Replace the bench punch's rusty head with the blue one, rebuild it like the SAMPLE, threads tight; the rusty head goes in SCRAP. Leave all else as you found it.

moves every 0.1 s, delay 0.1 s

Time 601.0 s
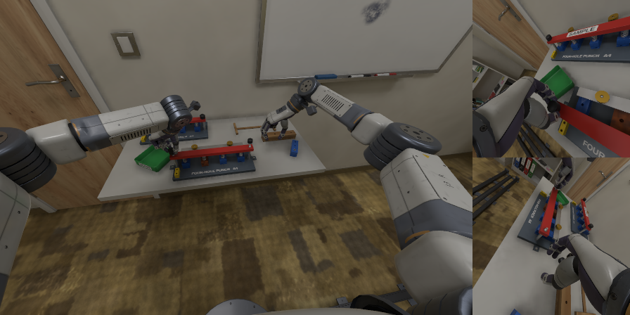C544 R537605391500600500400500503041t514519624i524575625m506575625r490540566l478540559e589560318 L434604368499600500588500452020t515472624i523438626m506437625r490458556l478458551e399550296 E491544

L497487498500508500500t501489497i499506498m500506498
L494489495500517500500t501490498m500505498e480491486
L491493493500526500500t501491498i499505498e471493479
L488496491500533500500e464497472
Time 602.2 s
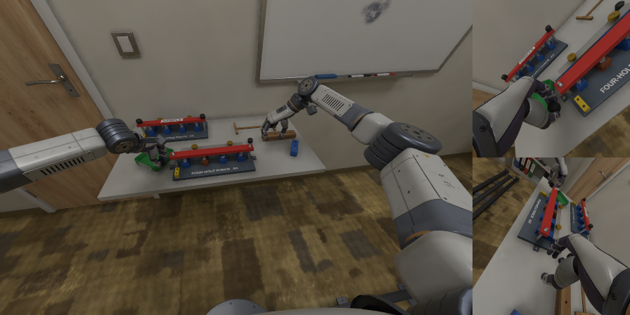C544 R537605391500600500400500503041t514519624i524575625m506575625r490540566l478540559e590560318 L423615359499600500495500400020t515472624i524438626m506436625r490458556l478458551e372554270 E491544

L495539496500513499500t500492498
L498523499t501490498
L499512499500502500500t501491498i499504499
L500504500t500497499i500502499m500502499
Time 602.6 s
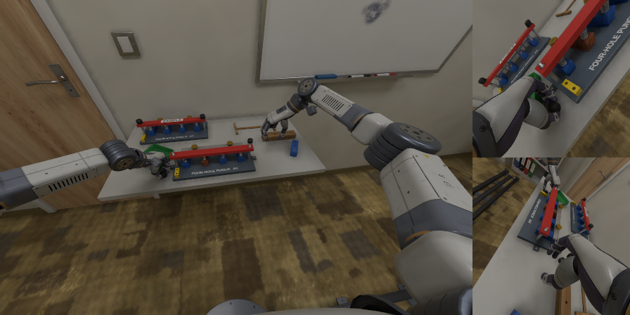C544 R537605391500600500400500503041t514519624i524575625m506575625r490540566l478540559e590560318 L421629358500600500480500402020t515472624i524438625m507437625r490458556l478458551e370560268 E491544

L500501500t500501500i500499500m500499500
Lt500503500i500497500m500497500
Lt500504500i500495500m500495500
Lt500508500i500489500m500490500r500502503l500501501
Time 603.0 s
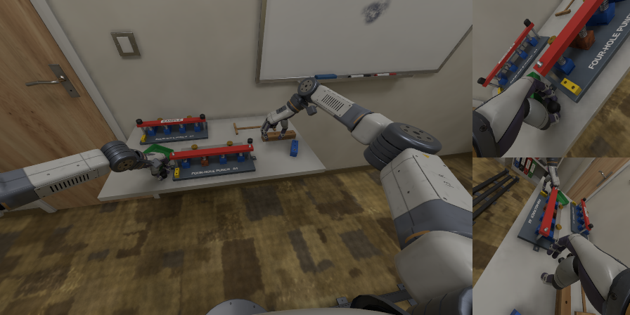C544 R537605391500600500400500503041t514519624i524575625m506575625r490540566l478540559e589560318 L421630358500600500480500402025t515475624i524436625m507434625r490458556l478458551e370561268 E491544

Lt500508500i500491500m500493500r500502506l501502505
Lt500507500r500502506l500501504
Lt500501500r500500503l500501503
Lt500498500r500500502l500500502
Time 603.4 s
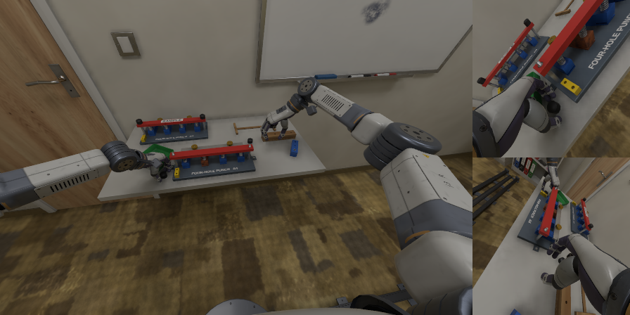C544 R537605391500600500400500503041t514519624i524575625m506575625r490540566l478540559e589560318 L421630358500600500480500402042t515483624i524426625m507427625r490460562l478460555e370561268 E491544

Lt500497500r500500502
Lr500500502l500500502
Lr500500502
Rt501501500 Lr500500502l500500502
R496497500500505500500t501506499i499498500m500497499r500500499 L500497500
R490494501500511500500t500501500i500498500m500498500r500501500 L500492500l501500501
